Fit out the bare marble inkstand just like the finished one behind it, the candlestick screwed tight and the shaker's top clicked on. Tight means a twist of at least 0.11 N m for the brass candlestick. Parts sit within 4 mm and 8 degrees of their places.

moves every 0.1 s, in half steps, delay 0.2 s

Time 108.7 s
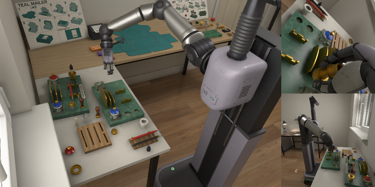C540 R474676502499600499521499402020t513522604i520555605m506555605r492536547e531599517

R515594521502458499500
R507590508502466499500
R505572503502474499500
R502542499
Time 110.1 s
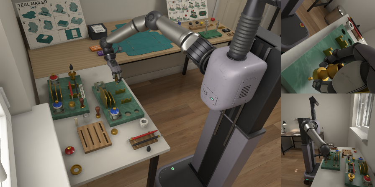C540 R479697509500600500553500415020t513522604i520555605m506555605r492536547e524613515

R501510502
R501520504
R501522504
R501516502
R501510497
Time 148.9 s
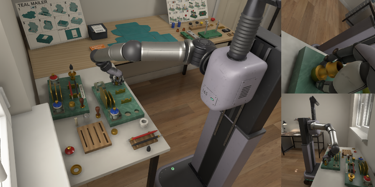C540 R478704509501600499600499498017t507524604i521556605m504551604r491536547e500624462

Rt504493500i500506500m500508500r500499503e504442553
Rt506492500i500504500m501510500r500499504e504442553
Rt505495501i499502500m501507501r500499504e502442554
Rr501499504e502442554
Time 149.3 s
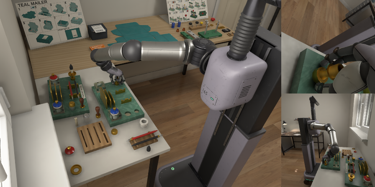C540 R478704510500600500600500498029t509518604i521562605m504558604r491536549e500624462

Rt501501501r501499504e502442554
Rt500501500e502442554
Re502442554
R501496497r500500501
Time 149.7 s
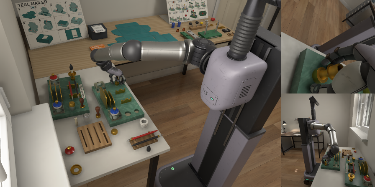C540 R478704510500600500600500498035t512515605i520563605m505563605r492534554e500624462

R501494497
R502474499
R502450499
R504426499501498502500e515372571
R504412499501494502500e526352584
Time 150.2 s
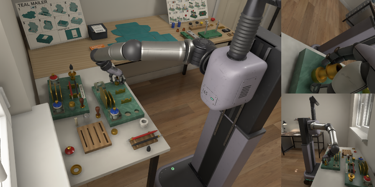C540 R478701510500600500600500498035t512515604i520563605m505563605r492534555e500621461

R497404497499482503500e531370560
R497398497501470502500
R501398496502466499500
R501400496502464499500
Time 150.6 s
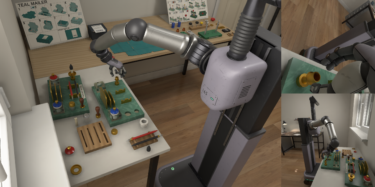C540 R479686510500600499600500504035t512515604i520563605m505563605r492534555e505598470

R502414499502468499500
R503434501500472500500
R503460501499456498500
R502480499499430498500
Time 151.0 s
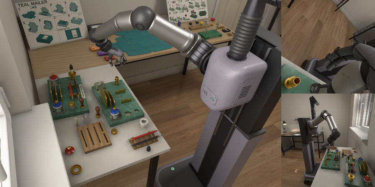C540 R478669509499600500597500525035t512515604i520563605m505563605r492534555e510587465

R501494497502410499500e530458461
R501496497500400500500
R502498499500398500500
R502498499500398500500
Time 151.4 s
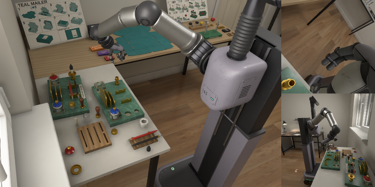C540 R478666509500600500572500570035t512515604i520563605m505563605r492534555e515580458

R502498499500398500500
R501498496500400500500
R498504473501416502500e534472481
R491512442501440502500
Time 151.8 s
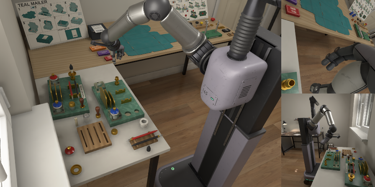C540 R478666510501600500524500597035t512515604i520563605m505563605r492534555e522573454

R482520414500454500500
R477526398500458500500
R477528390500458500500
R478528388500456500500e513514446
